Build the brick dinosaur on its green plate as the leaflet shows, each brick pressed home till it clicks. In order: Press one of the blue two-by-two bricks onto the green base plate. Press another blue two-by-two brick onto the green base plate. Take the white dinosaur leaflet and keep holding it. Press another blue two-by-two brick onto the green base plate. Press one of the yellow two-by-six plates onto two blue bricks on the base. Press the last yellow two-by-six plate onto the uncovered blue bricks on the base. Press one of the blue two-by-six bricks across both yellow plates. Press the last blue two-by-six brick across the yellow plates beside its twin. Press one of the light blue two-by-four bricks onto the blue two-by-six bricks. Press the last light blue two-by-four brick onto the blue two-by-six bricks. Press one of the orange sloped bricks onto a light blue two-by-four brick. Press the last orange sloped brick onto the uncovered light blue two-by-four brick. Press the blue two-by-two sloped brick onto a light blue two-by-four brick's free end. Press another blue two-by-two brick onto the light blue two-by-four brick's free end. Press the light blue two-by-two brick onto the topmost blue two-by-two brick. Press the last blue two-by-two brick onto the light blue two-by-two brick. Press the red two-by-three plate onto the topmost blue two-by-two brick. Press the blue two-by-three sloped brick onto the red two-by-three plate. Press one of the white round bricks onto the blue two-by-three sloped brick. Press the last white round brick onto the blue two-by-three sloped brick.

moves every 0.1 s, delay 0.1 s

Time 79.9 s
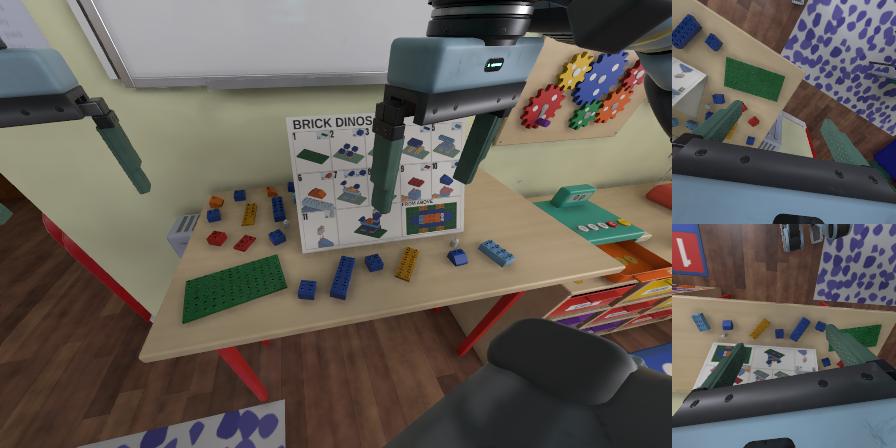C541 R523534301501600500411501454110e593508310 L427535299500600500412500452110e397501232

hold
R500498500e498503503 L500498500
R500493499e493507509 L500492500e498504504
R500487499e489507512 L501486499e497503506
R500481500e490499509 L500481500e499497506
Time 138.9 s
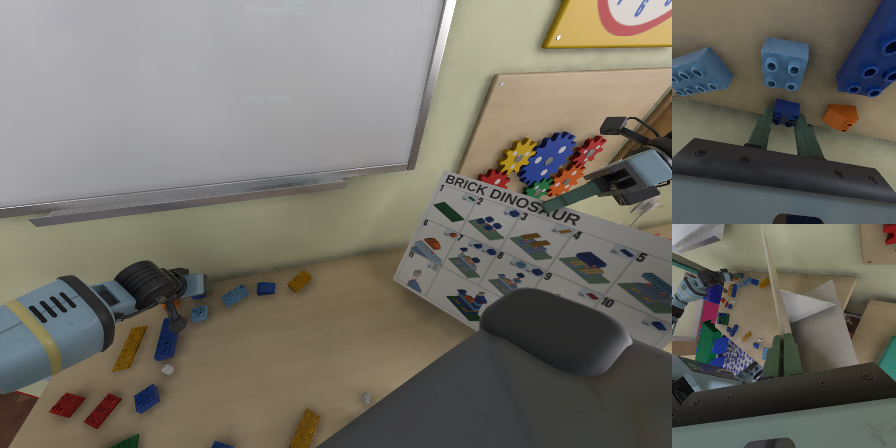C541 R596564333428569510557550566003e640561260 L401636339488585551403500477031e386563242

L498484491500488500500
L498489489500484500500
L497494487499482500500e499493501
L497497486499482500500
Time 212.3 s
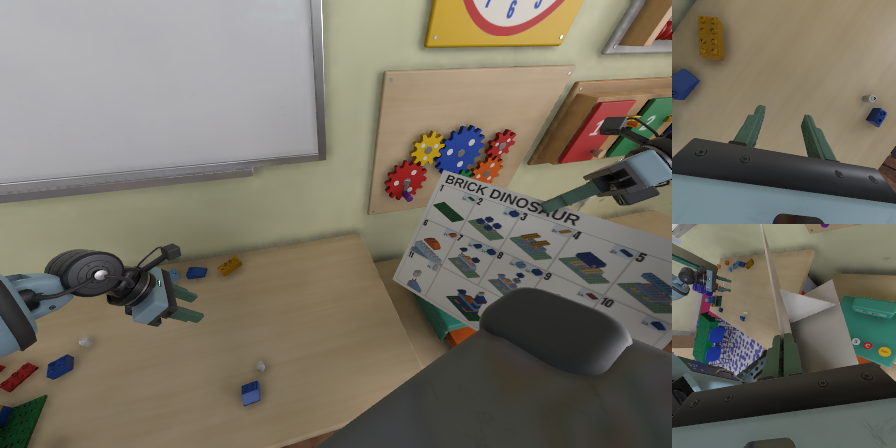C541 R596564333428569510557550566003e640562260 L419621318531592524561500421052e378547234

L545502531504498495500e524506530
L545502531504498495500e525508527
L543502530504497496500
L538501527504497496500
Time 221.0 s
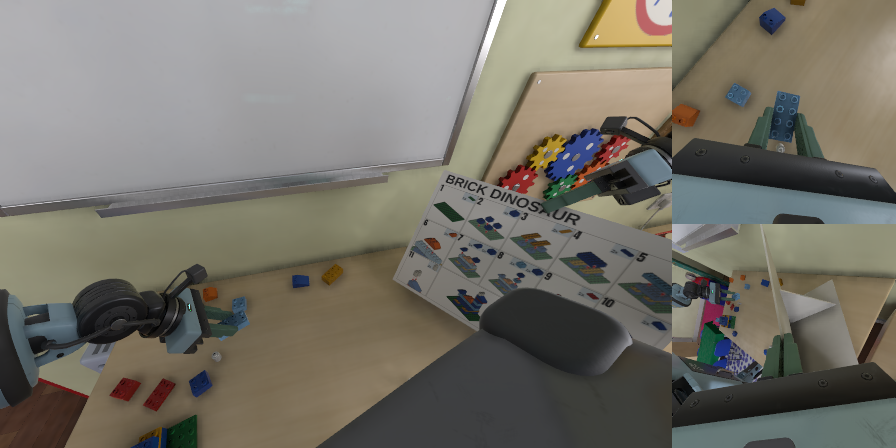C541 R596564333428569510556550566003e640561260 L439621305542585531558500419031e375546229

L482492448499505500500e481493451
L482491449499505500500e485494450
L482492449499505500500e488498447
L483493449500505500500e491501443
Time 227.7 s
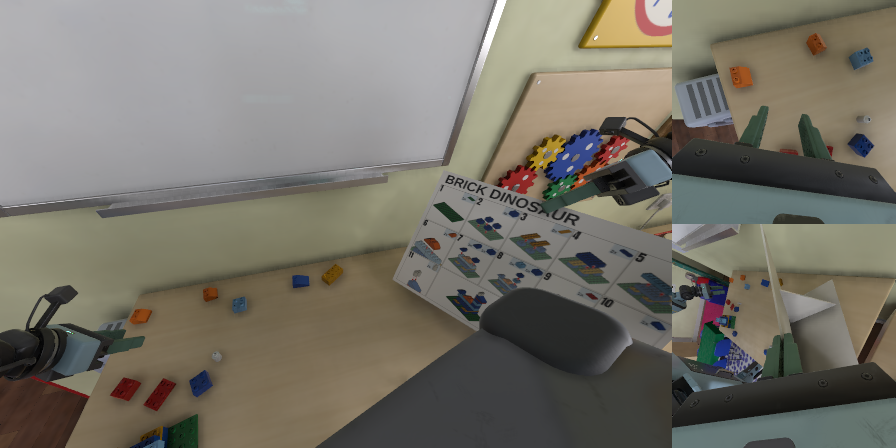C541 R596564333428569510557550566003e640562260 L386625303513585550597499477044e366546205

L474508534500481501500e509503531
L475508533500482500500e511504531
L478507529500484500500
L483508522500487501500
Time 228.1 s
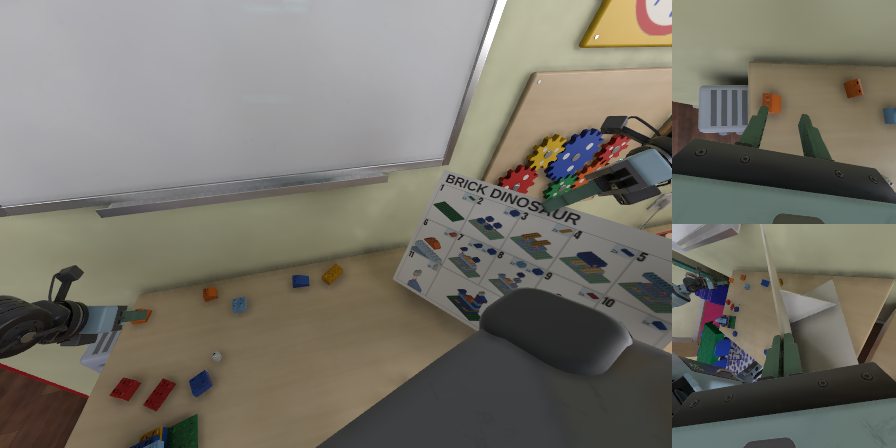C541 R596564333428569510556550566003e640562260 L375628317499585552600499504044e370547218

L488507514500491501500
L494504507
hold
hold
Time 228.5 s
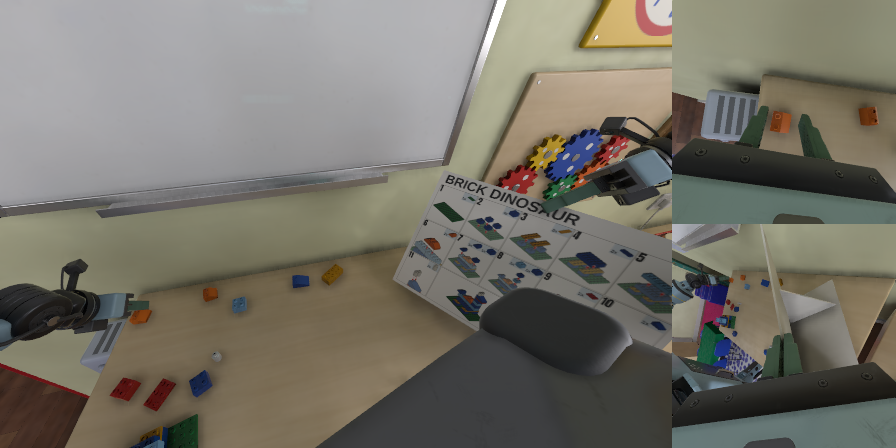C541 R596564333428569510557550566003e640562260 L371630323492585552599500514044e373550225

hold
hold
L500510498500499500500
L501519496500498500500
L501520497
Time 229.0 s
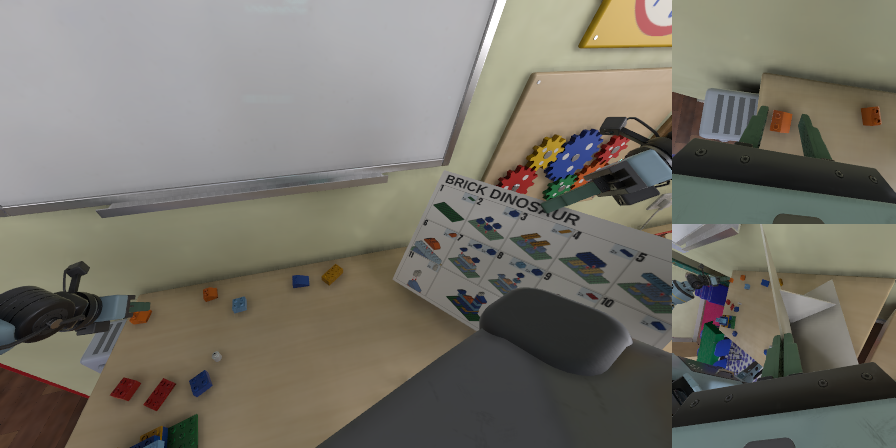C541 R596564333428569510556550566003e640562260 L371633322492585551599500515044e373550225

L500514499
L500508499
hold
hold
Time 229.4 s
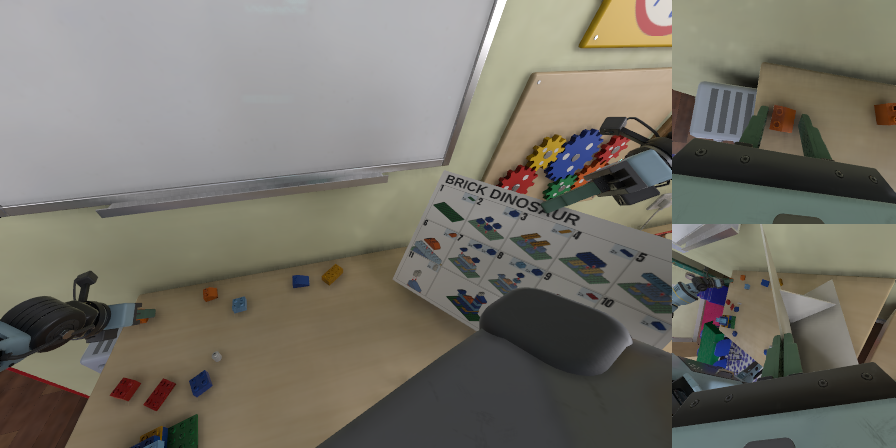C541 R596564333428569510557550566003e640562260 L371638322491585552599500516044e374554226

L500500500500500500485
hold
hold
hold
hold
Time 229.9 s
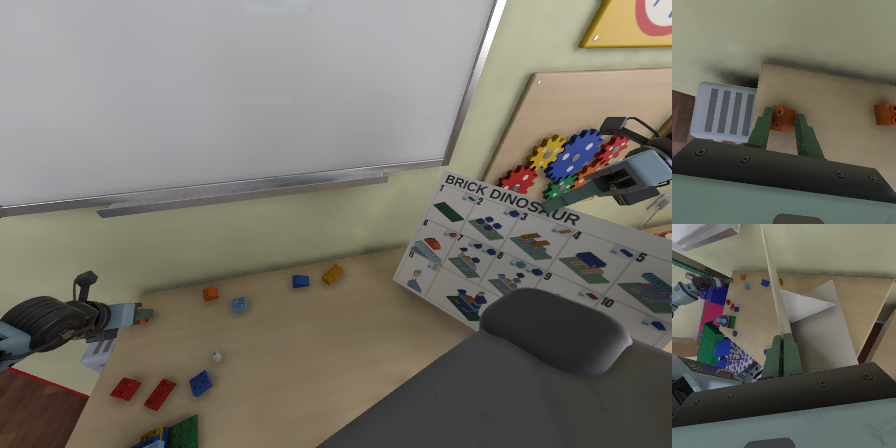C541 R596564333428569510556550566003e640562260 L371638322491585552599500516031e374554226

hold
L499501494
L498502489
L498502488
L499502491500500499511
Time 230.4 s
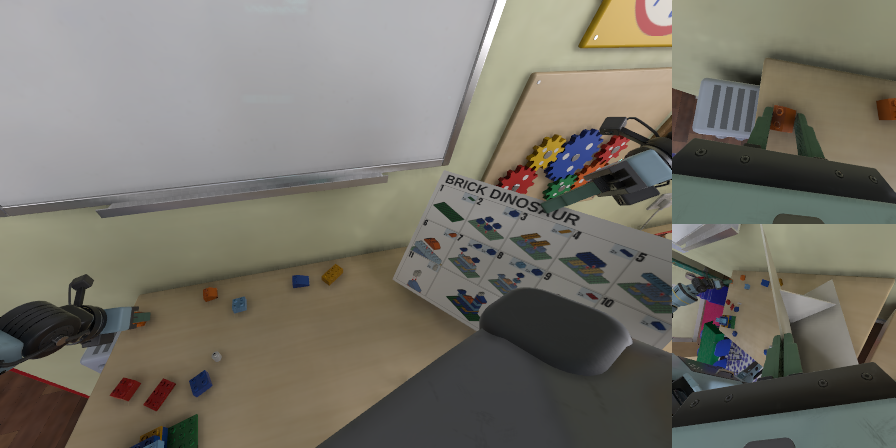C541 R596564333428569510556550566003e640562260 L371638319491585552599500516032e373554224

hold
L500501499500500500500
hold
hold
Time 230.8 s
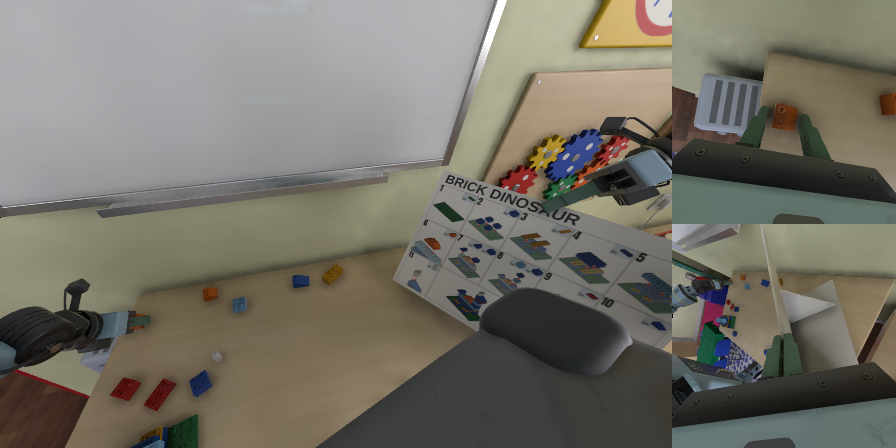C541 R596564333428569510557550566003e640562260 L371639317492585552599500516043e372554222

hold
L500492500499499500500
L500484500499497500500
L498483500497491499500e500488502
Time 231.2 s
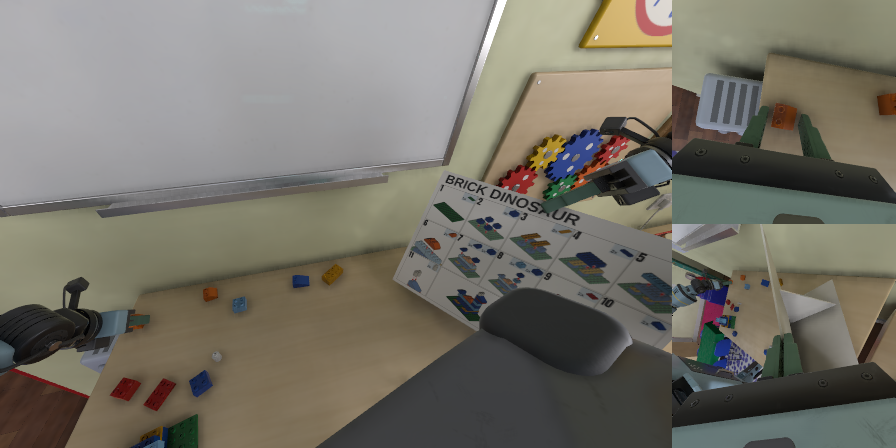C541 R596564333428569510557550566003e640562260 L371636317491585551599500517043e372553222

L498490499495486499500e503489508
L498493499494484499500e505492511
L498495499494483498500e506495512
L498496499495483497500e506496512
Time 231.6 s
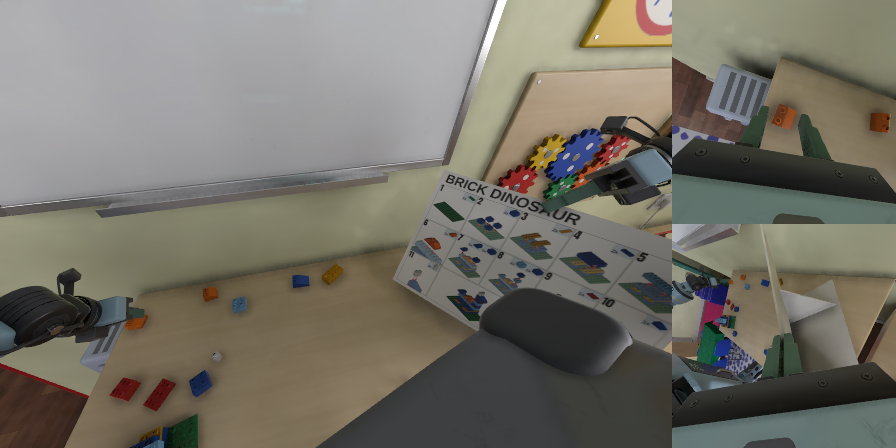C541 R596564333428569510556550566003e640562260 L370632317483589543593500537043e372549225

L499499499494483497509
L498498499494482497500
L500498499495482497500
L499499499495483496500
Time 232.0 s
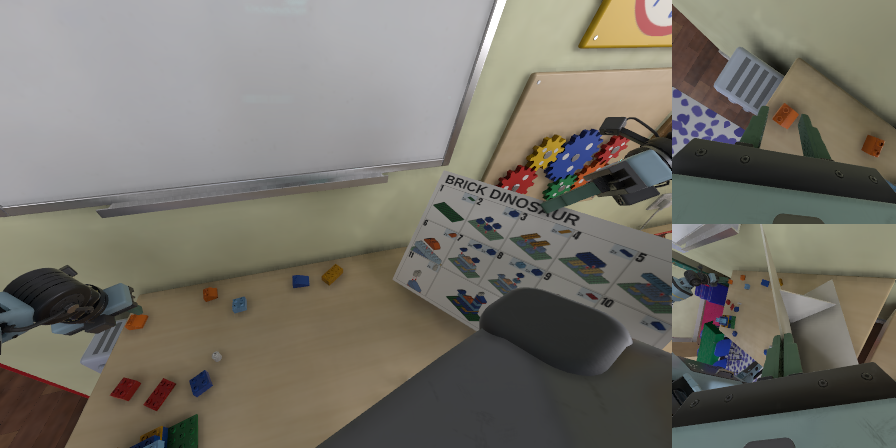C541 R596564333428569510557550566003e640562260 L369631316478593530580500560043e375548230

L499499499495483496500
L500499499496483496500
L500499499496483496500
L500499499496482495500
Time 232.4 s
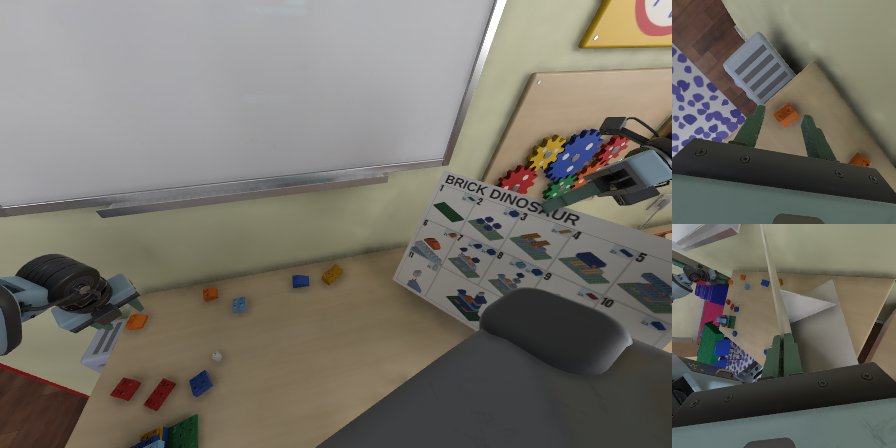C541 R596564333428569510557550566003e640562260 L369630316477596518562500578052e378548235

L500499499497482495500
L500500499497483495500
L500500499497483494500
L501500500498483494500
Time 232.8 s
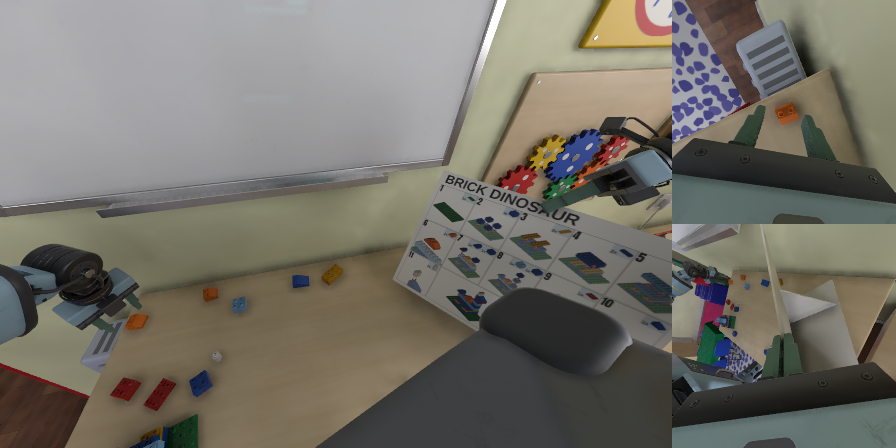C541 R596564333428569510557550566003e640562260 L369630316482598508539500592052e381550239

L501499500498483494500
L501499500498483494500
L501499501499482494500
L501500500500482495500
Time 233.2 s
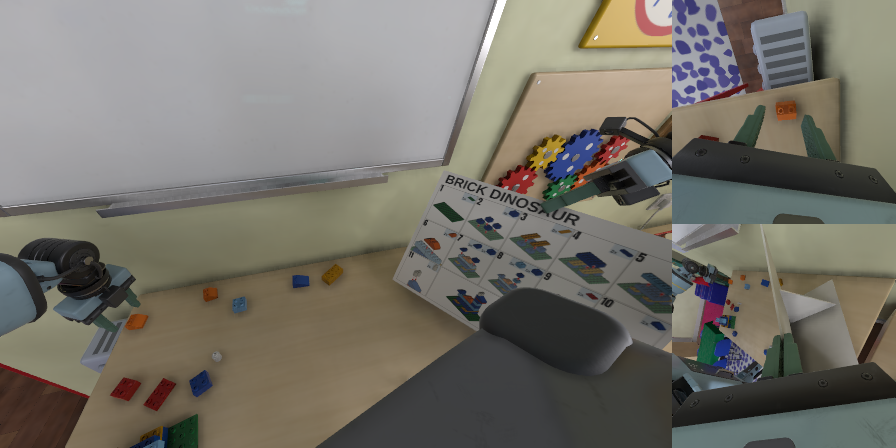C541 R596564333428569510557550566003e640562260 L370630316490599501514500599052e384552242

L501500500500483495500
L501500501500486495500
L500500501500488495500
L500500501500492497500
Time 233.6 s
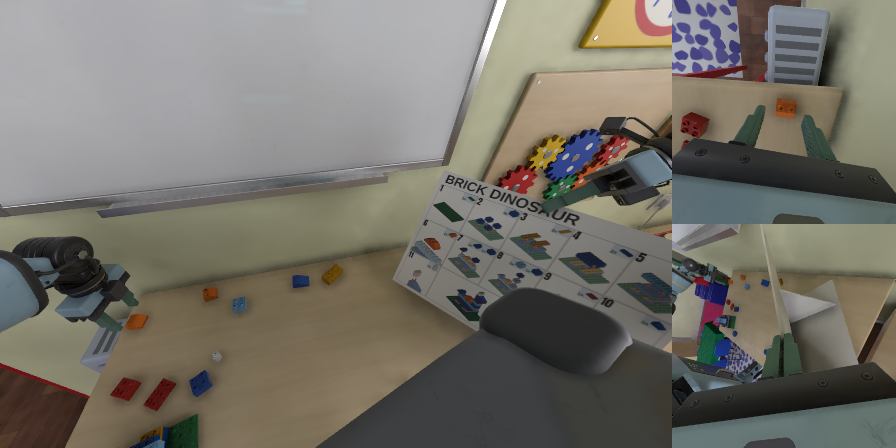C541 R596564333428569510557550566003e640562260 L370630316498600500491500600052e386553243

L500500500500495499500
hold
hold
hold
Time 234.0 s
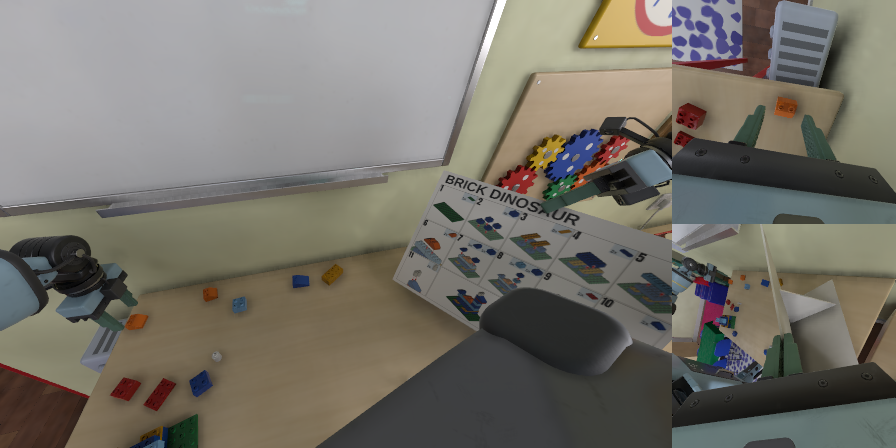C541 R596564333428569510557550566003e640562260 L370630316500600500484500599052e386554244

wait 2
L500510501
L500520503
L501522502500500499500
L500515501
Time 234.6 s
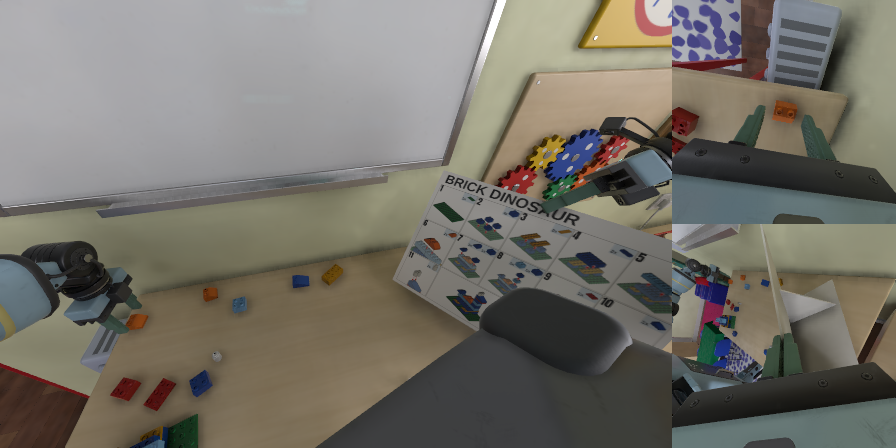C541 R596564333428569510557550566003e640562260 L370635317500600500484500599052e388557245

L499508500
hold
hold
L500499500500500500460
L500499500500500500460
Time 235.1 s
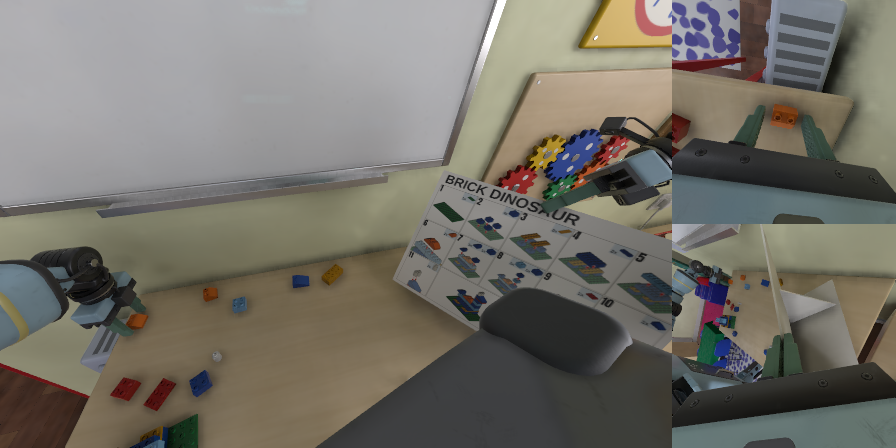C541 R596564333428569510557550566003e640562260 L370638317500600500484500599052e389560246

L500500500500500500460
L500500499500500500462
hold
hold
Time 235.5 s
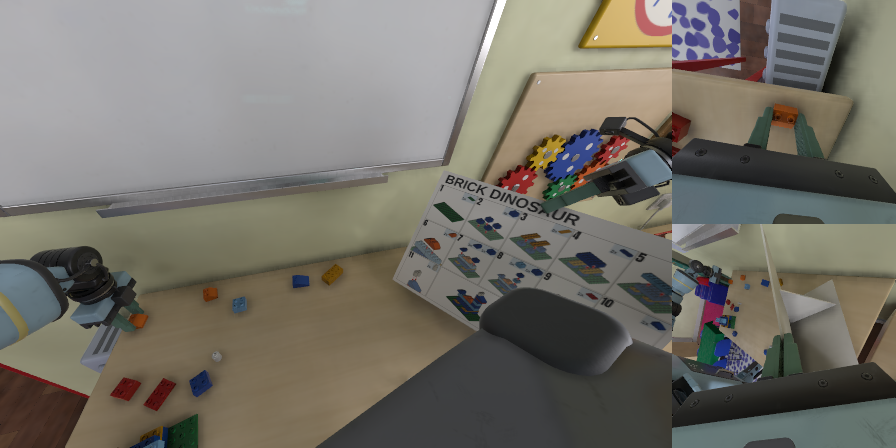C541 R596564333428569510556550566003e640562260 L370638317500600500484500599031e389560246

hold
hold
L501494498500504500500
L503488494500508500500
L506487489501512500500
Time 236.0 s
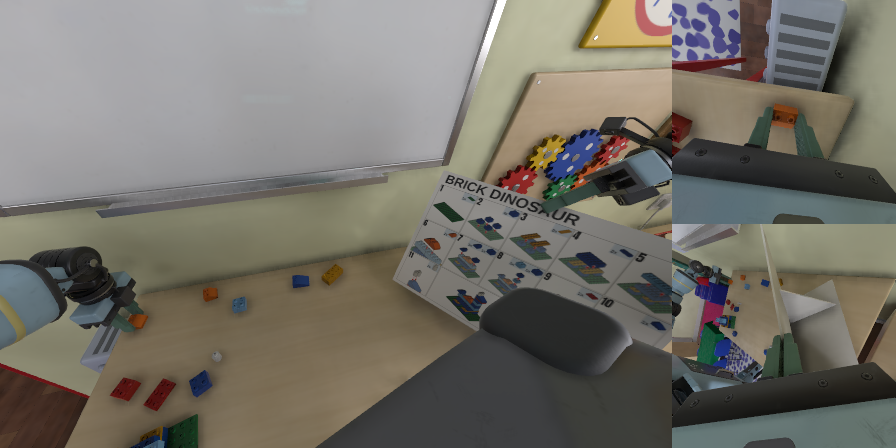C541 R596564333428569510557550566003e640562260 L370637316500600500486500599031e388559245

L508490486500516500500e484483484
L509493485500518500500e486486485
L509494485500518500500
L509495485500518499500
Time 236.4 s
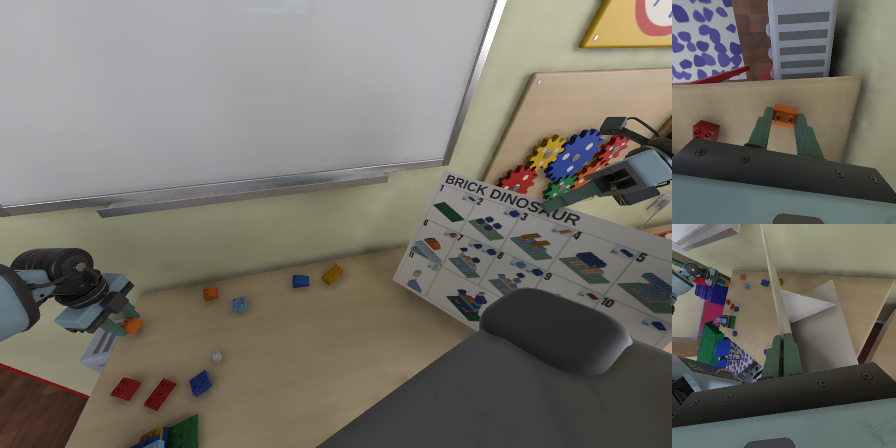C541 R596564333428569510557550566003e640562260 L374633311500600500508500600031e382552239

L509495485500518499500
L509495485500518500500
L509495485500518500500
L509495485500519500500
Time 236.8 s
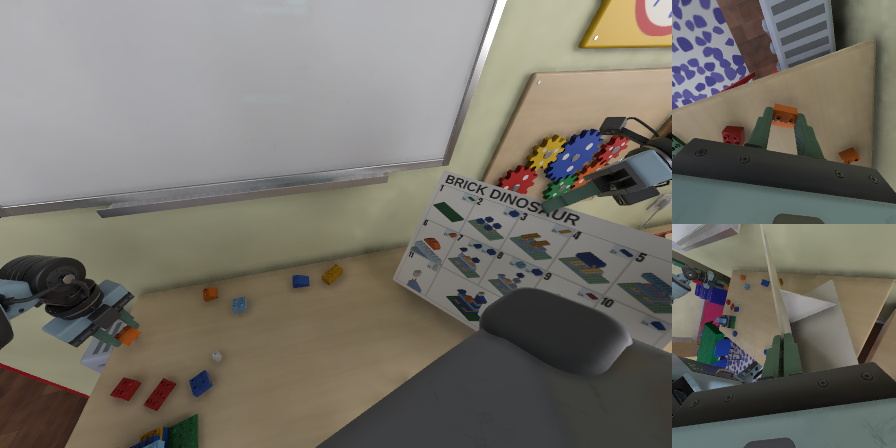C541 R596564333428569510556550566003e640562260 L377630305500600501535499594031e377549232

L508495485500519500500
L508495485500518500500
L509495484499518500500
L509495484499518500500
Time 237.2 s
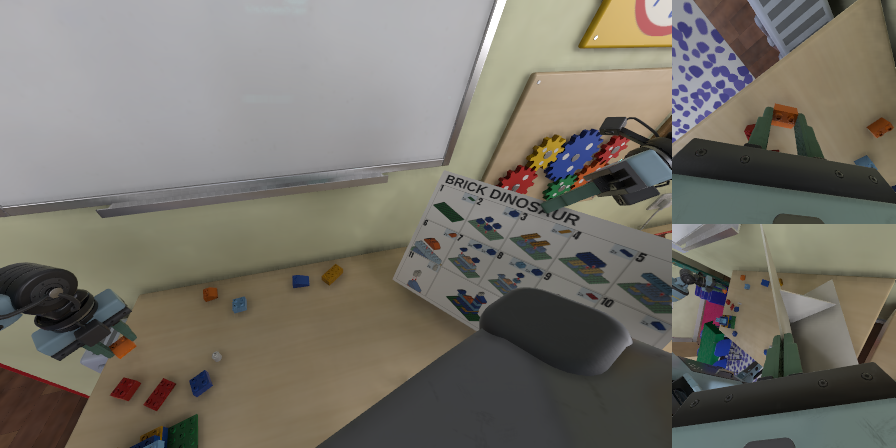C541 R596564333428569510556550566003e640562260 L381628298500600501559500580031e373547226

L509495485500518499500
L509495485500518499500
L509494485500518500500
L509495485500518500500
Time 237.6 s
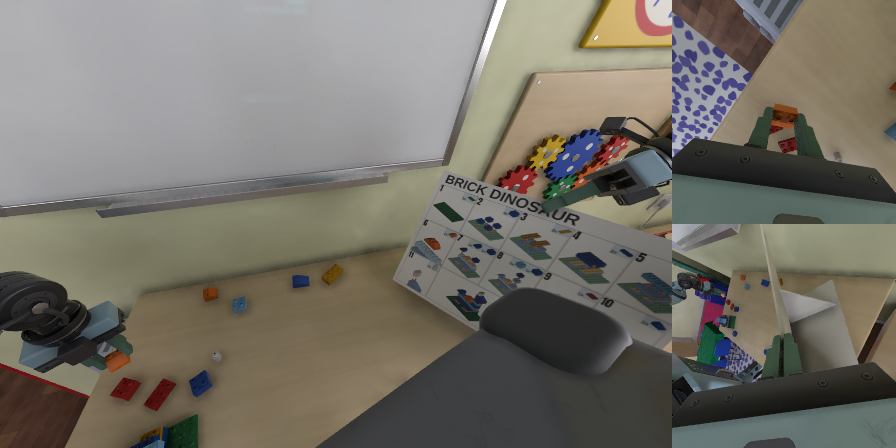C541 R596564333428569510556550566003e640562260 L385626291500600500579500561031e371546220

L509495485500518500500e496493489
L509495485500519500500
L509495485500519500500
L509496484500518499500
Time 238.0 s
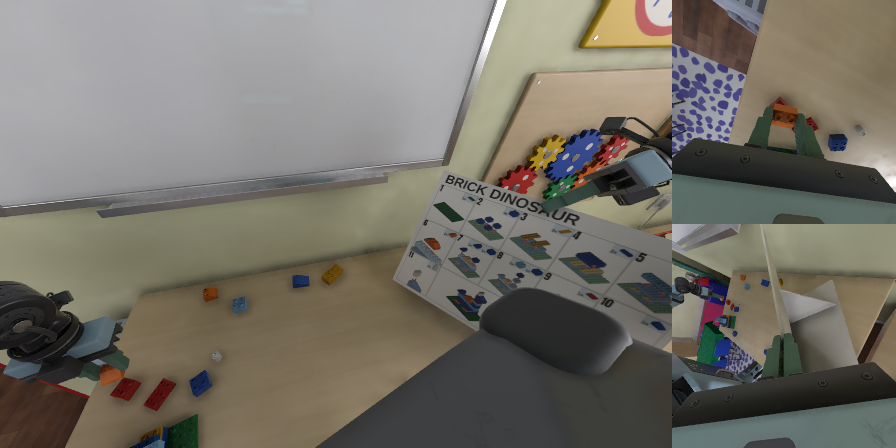C541 R596564333428569510556550566003e640562260 L389624285500600500593500537031e369543215

L508495485500518499500
L508494485500518500500
L509495485500518500500
L509495485500518500500
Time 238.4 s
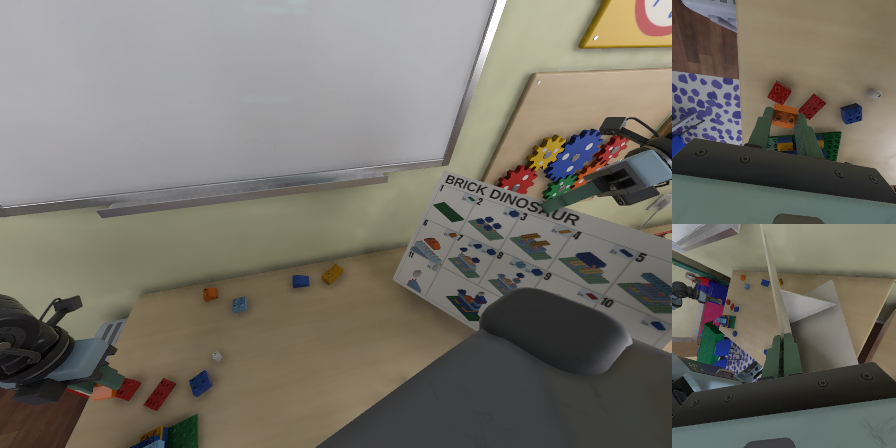C541 R596564333428569510556550566003e640562260 L393622278500600500599500510031e367542210

L509495485500518500500
L509495485499518500500e498495491
L509496485499518500500e498495491
L509496485500519500500e498496490
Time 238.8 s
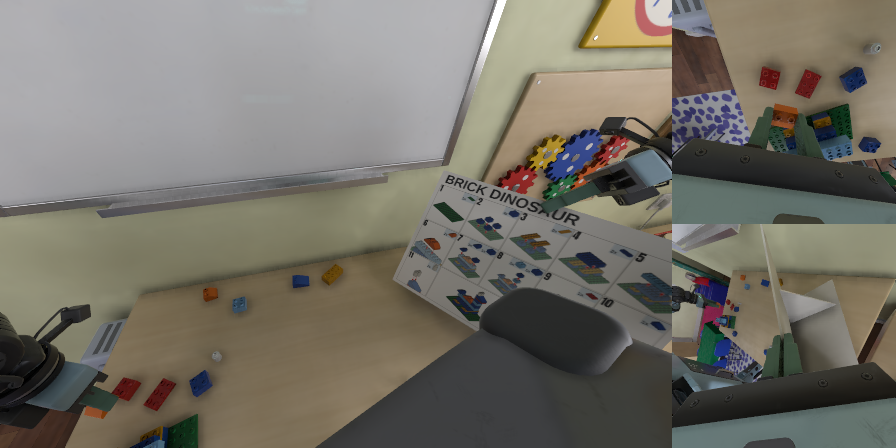C541 R596564333428569510557550566003e640562260 L397620272500600500599500483031e366541206

L509496485500519499500
L509495485500518499500
L509496485500518500500
L509497484500518500500
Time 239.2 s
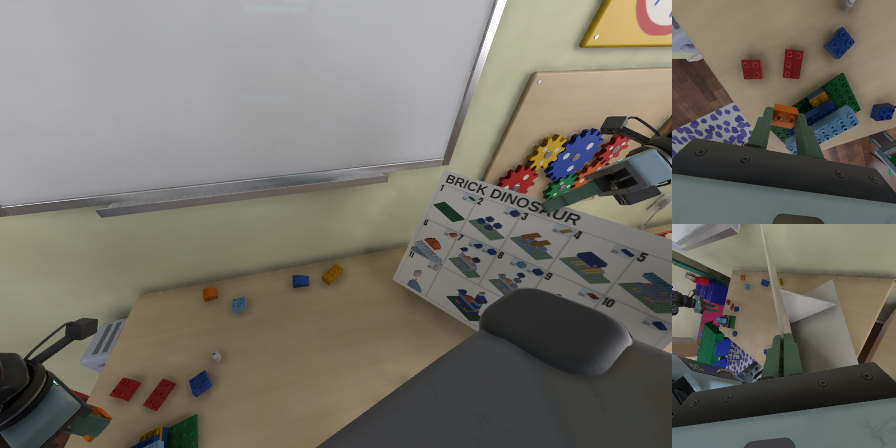C541 R596564333428569510557550566003e640561260 L401618265500600500590500456031e365540201

L509497485500518500500
L508497485500518500500
L509498485500518500500
L509499485500518500500e499499491
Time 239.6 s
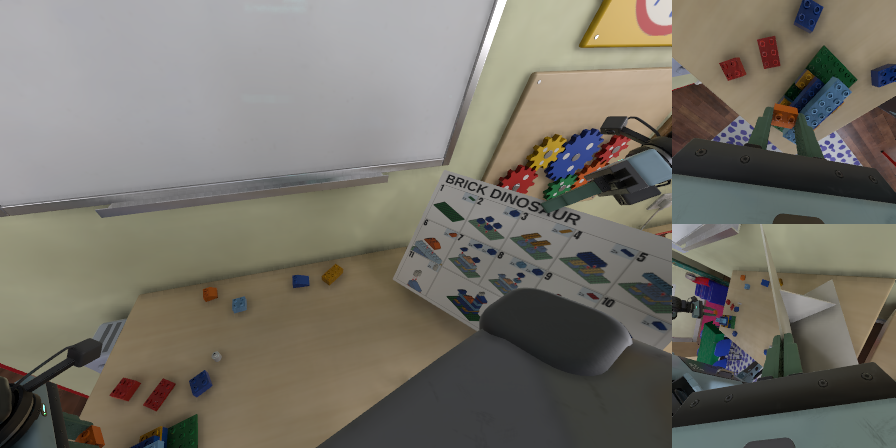C541 R596564333428569510556550566003e640561260 L404616260500600500577500436031e365540197

L509499485500518500500e500498493
L508500486500517499500e500498493
L508502487500515499500
L506503490500512500500
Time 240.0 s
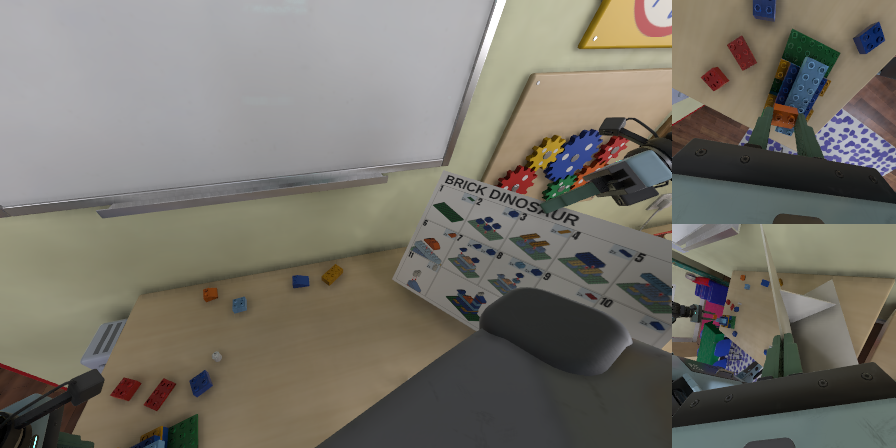C541 R596564333428569510557550566003e640562260 L408616253500600500554500416031e364540193

L503504494500508500500
L502503497499504500500
L501501499
hold
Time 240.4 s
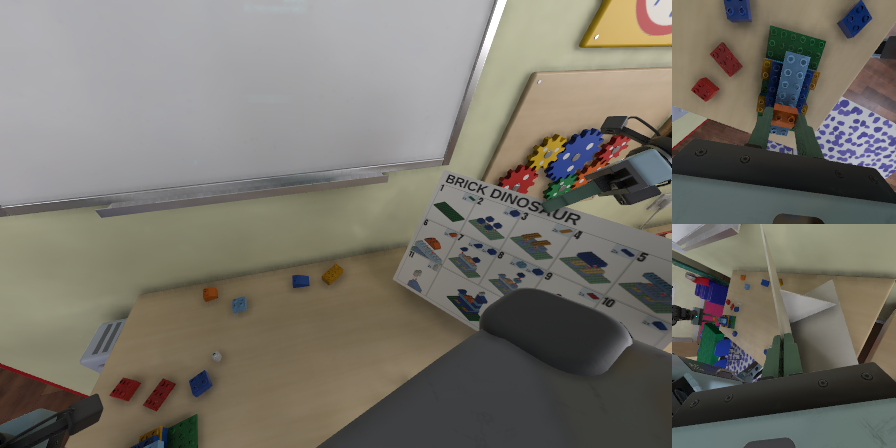C541 R596564333428569510557550566003e640561260 L410617249500600500543500410031e364540192

hold
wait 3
L500503500501499501500
L500505500502499502500
L500505500
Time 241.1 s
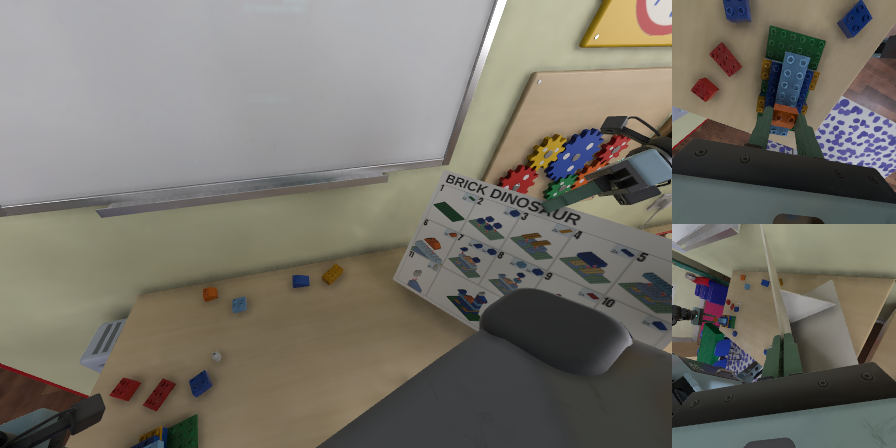C541 R596564333428569510557550566003e640561260 L410618249500600500543500410031e364540192

L500504500
L500504500
L500503500
L500503500
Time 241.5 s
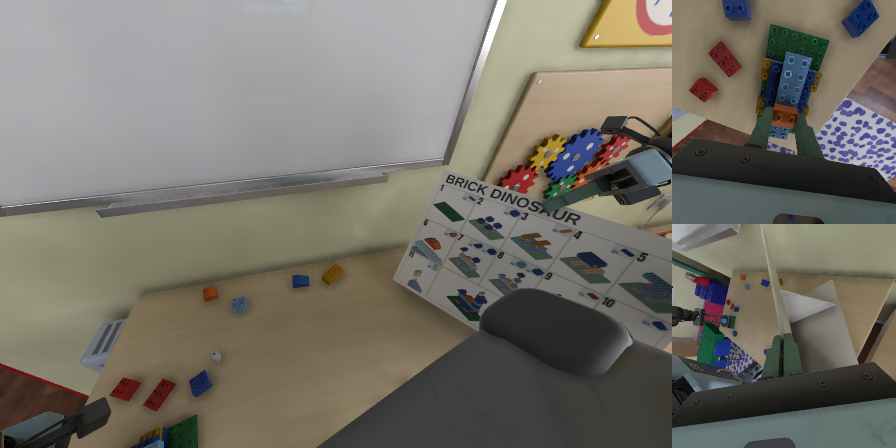C541 R596564333428569510557550566003e640561260 L411620249498600501544502410031e364541193

hold
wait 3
L500507500
L500510500
L500511500
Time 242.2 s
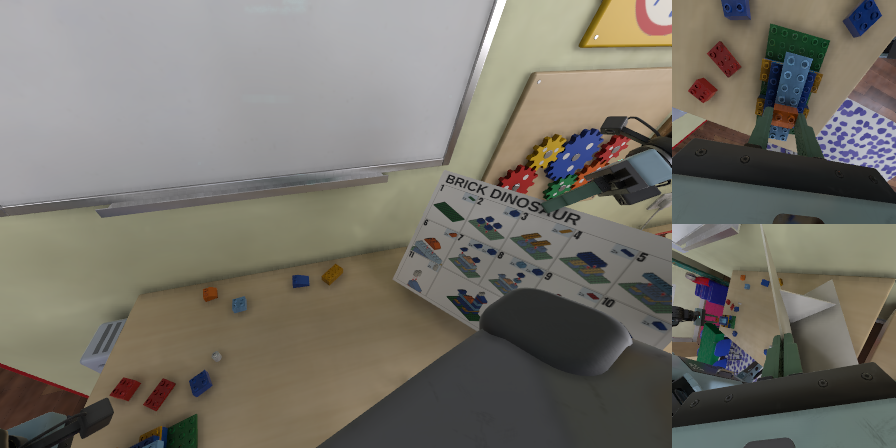C541 R596564333428569510556550566003e640561260 L410621250498600501544502410031e364542193

L500512500
hold
L500511499
L500507499
L500502499
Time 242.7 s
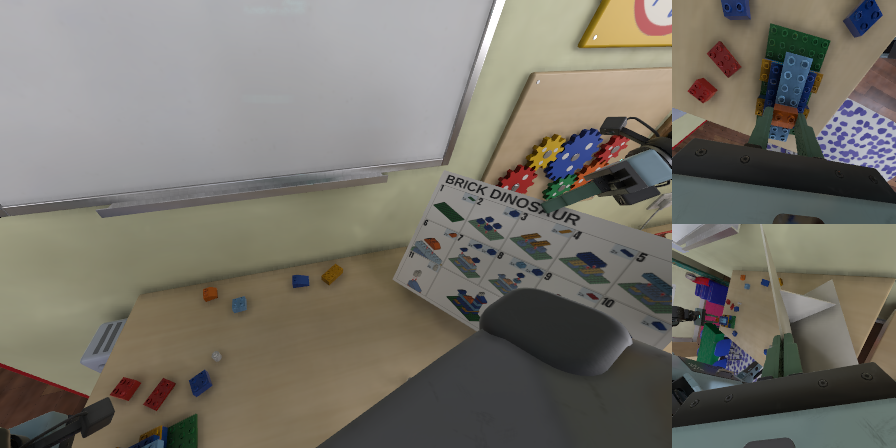C541 R596564333428569510556550566003e639562260 L410621250498600501544502410031e364542194

L500501499
hold
hold
hold
L500501500499500500513
